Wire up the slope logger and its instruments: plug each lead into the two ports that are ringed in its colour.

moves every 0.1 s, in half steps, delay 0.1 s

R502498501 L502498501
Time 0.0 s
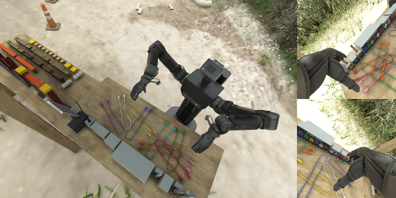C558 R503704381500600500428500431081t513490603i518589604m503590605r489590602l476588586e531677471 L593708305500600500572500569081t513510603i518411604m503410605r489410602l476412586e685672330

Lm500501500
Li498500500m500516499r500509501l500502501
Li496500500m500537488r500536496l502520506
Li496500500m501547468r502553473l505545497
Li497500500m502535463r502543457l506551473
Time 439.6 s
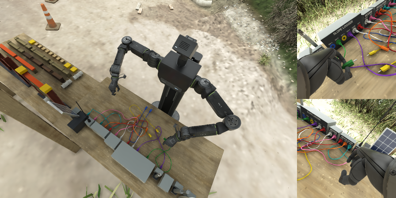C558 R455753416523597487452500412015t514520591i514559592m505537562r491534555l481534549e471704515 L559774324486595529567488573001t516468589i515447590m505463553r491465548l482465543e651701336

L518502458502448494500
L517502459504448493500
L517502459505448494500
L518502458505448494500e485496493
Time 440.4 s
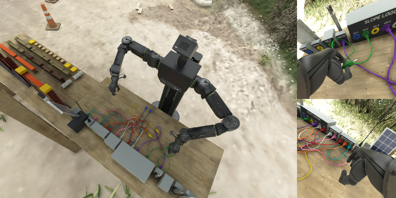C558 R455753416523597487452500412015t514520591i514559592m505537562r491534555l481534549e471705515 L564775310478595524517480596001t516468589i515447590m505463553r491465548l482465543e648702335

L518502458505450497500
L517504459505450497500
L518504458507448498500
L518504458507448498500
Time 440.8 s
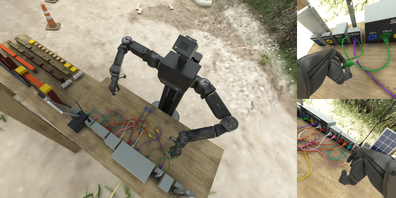C558 R455753416523597487452499412015t514520591i514559592m505537562r491534555l481534549e471705515 L567775303473594521489476596001t516468589i515447590m505463553r491465548l482465543e645702334

L517502456508448499500e472494489
L517504459508450499500e468490488
L515502458508448499500
L515504458508448499500
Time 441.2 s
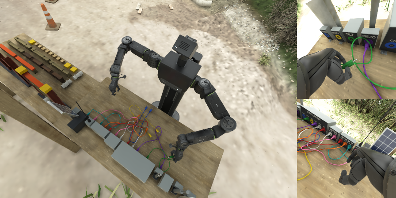C558 R455753416523597487452499412015t514520591i514559592m505537562r491534555l481534549e472704515 L569776296468593517463471588001t516468589i515447590m505463553r491465548l482465543e641702332

L515506458507448501500
L514510459507450501500
L511514460509450502500
L506522463509450502500
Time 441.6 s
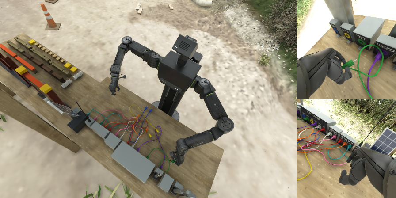C558 R455753416523597487452499412015t514520591i514559592m505537562r491534555l481534549e472704515 L571777289464593512440467573001t516468589i515447590m505463553r491465548l482465543e637703331

L503528466507450504500
L495530472505456504500
L493532478503466503500
L490534481502478501500
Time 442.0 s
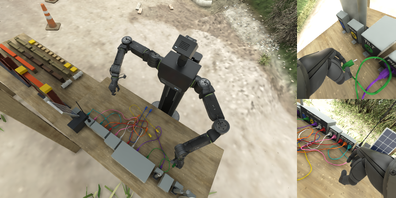C558 R455753416523597487452500412015t514520591i514559592m505537562r491534555l481534549e472704515 L571782283460591506424463554001t516468589i515447590m505463553r491465548l482465543e631706330

L489532480
L489524482
L492514485
L494504492
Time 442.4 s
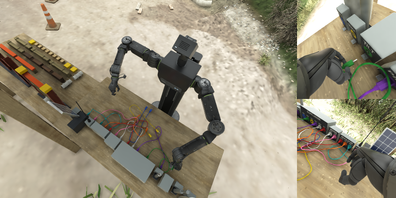C558 R455753416523597487452500412015t514520591i514559592m505537562r491534555l481534549e472704515 L569787280459591504421463548001t516468589i515447590m505463553r491465548l482465543e626709329

L498500496
hold
hold
hold
L498498493e484494497
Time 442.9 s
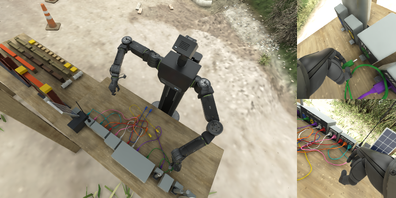C558 R455753416523597487452499412015t514520591i514559592m505537562r491534555l481534549e472704515 L568787279459591503421463548001t516468589i515447590m505463553r491465548l482465543e625709329

L493498483499498502500e479498497
L490498475
L490498472
L491498477
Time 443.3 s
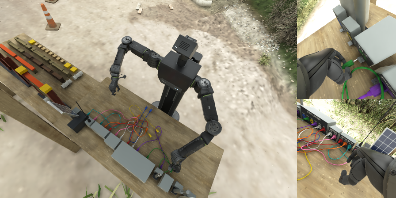C558 R455753416523597487452500412015t514520591i514559592m505537562r491534555l481534549e472704515 L567787276459591503420463548001t516468589i515447590m505463553r491465548l482465543e622709329

L492498482
L493498486
L494498489
L494500489
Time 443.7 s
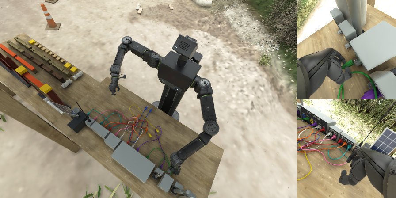C558 R455753416523597487452499412015t514520591i514559592m505537562r491534555l481534549e472704515 L565787273459591503420463548001t516468589i515447590m505463553r491465548l482465543e619710329

L495500490
hold
hold
hold
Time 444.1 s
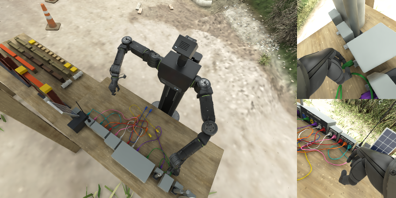C558 R455753416523597487452499412015t514520591i514559592m505537562r491534555l481534549e472704515 L565787272459591502420463547001t515468589i515446590m505463553r491465548l482465543e617711329

hold
L497498497
L495498493
L492498491
L492498491
